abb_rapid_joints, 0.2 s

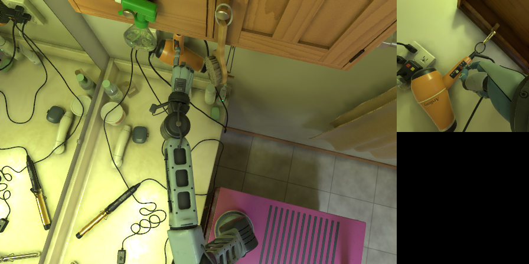R joints 142 -24 72 97 -51 14 74, 614 -585 1257, 9 -76 -64, 6 -64 77, 0, tips 28 66 79, 24 92 102, 4 34 54, -8 31 49, -18 31 46. Camera 461 -215 2150, 5 -19 -98, -97 -24 -1
MoveAbsJ [141.5,-23.9,72.2,96.7,-50.7,13.8,74.0], vmax, fine, tool0;
g_MoveTo 0.0;
Set_thumb [28.0,65.6,79.4];
Set_index [24.2,92.4,102.0];
Set_middle [4.2,33.8,53.8];
Set_ring [-8.2,31.4,49.1];
Set_little [-18.3,31.5,45.7];

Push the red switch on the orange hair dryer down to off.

MoveAbsJ [140.0,-25.3,70.2,98.5,-50.4,12.8,74.7], vmax, fine, tool0;
Set_thumb [27.2,65.9,79.5];
Set_index [24.6,92.7,101.9];
Set_middle [4.2,33.6,54.0];
Set_ring [-8.0,31.6,49.9];
Set_little [-18.1,31.5,45.6];
